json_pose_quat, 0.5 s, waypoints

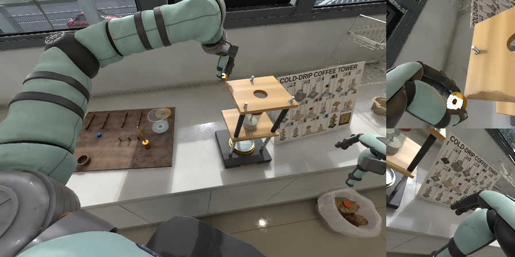R 398 -226 1053, 0 0 -100, 100 0 0, 81, tips 13 -10 103, 18 89 104, 3 90 105. L 566 114 1115, -1 0 -100, -96 27 1, 21, tips 12 -21 104, 20 -55 105, 5 -55 105. Base. Head 22 45. Camera 124 30 1383, 58 27 -77, 37 -93 -4
{"right": {"position": [0.398, -0.226, 1.053], "rotation": [0.001, -0.708, -0.707, 0.000], "gripper": 0.081, "thumb": [0.013, -0.010, 0.103], "index": [0.018, 0.089, 0.104], "middle": [0.003, 0.090, 0.105]}, "left": {"position": [0.566, 0.114, 1.115], "rotation": [0.006, 0.604, -0.797, -0.003], "gripper": 0.021, "thumb": [0.012, -0.021, 0.104], "index": [0.020, -0.055, 0.105], "middle": [0.005, -0.055, 0.105]}, "base": [0.000, 0.000, 0.000], "head": [0.386, 0.781]}

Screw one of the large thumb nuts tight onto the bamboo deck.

{"right": {"position": [0.398, -0.228, 1.053], "rotation": [0.001, -0.708, -0.707, -0.001]}, "left": {"position": [0.609, 0.030, 1.136], "rotation": [0.003, 0.701, -0.713, 0.000], "gripper": 0.006, "thumb": [0.014, -0.036, 0.100], "index": [0.019, -0.048, 0.103], "middle": [0.005, -0.048, 0.102]}}
